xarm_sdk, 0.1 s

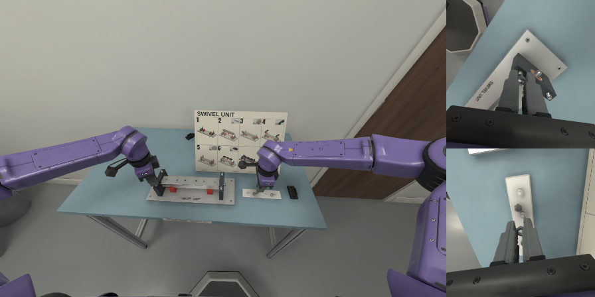R 456 -149 925, 0 0 -100, 100 -1 0, 12. L 450 279 977, 0 0 -100, 89 45 0, 12. Base. Camera 131 2 1481, 71 1 -71, 1 -100 0
right.set_servo_cartesian([456.3, -149.2, 924.5, 179.7, -0.1, 89.7])
right.set_gripper_position(108)
left.set_servo_cartesian([450.0, 279.1, 977.3, -179.9, 0.0, 117.0])
left.set_gripper_position(108)
base.move(0.0, 0.0, 0.0)

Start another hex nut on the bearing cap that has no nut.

right.set_servo_cartesian([451.7, -109.2, 957.4, 180.0, -0.1, 117.7])
right.set_gripper_position(0)
left.set_servo_cartesian([450.1, 279.1, 976.1, -179.9, -0.1, 117.0])
left.set_gripper_position(0)
